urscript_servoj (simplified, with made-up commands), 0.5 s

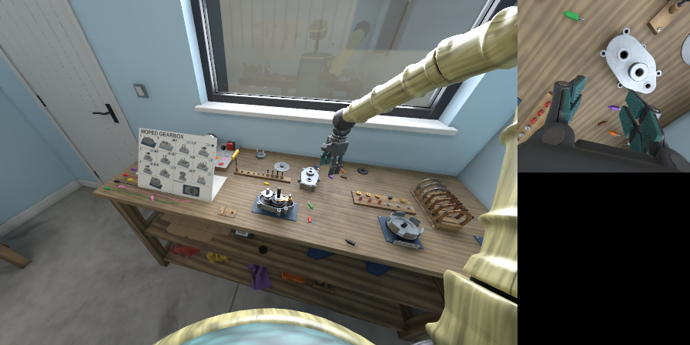R joints 144 28 3 98 -33 -49 93, 752 -429 130, 0 1 -100, 100 10 0, 68. Torso joints 618. Base. Camera 135 -12 619, 78 -10 -62, -13 -99 0
servoj([2.5101, 0.4913, 0.0531, 1.7036, -0.5719, -0.8488, 1.6158])
rq_move(99)
set_torso([0.618])
set_base([0.000, 0.000, 0.0000])

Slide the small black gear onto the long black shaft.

servoj([2.4145, 0.6329, 0.0716, 1.4753, -0.6362, -0.9611, 1.2996])
set_base([0.000, 0.000, 0.0001])
